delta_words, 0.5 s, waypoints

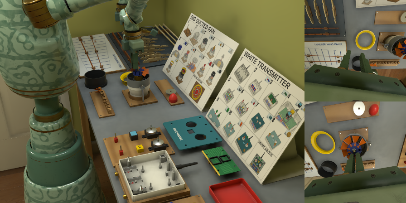R -96 708 1554, 0 100 -1, 39 -1 -92, 5. L -136 664 1768, 1 100 -1, 6 -1 -100, 28. Base. Camera 859, -2 49 87, 100 3 0

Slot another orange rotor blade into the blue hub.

R right 1 down 6 tipaway 0 open 1 L right 0
